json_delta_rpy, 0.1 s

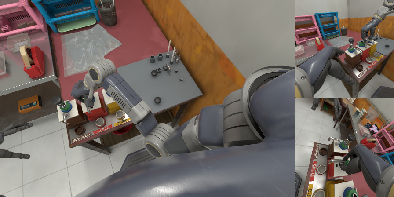R 438 130 176, -5 5 -100, 44 90 2, 0, tips 15 34 124, 16 55 126, 6 44 66, -10 42 59, -21 41 53. L 349 374 192, 4 -61 -79, -92 28 -26, 96, tips 15 12 123, 21 -106 124, 4 -106 125, -13 -107 122, -28 -104 102. Base. Head -22 64. Camera 90 -20 763, 41 -16 -90, -37 -93 0

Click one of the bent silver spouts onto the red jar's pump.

{"right": {"position": {"x": -0.3, "y": 0.3, "z": -4.8}}}
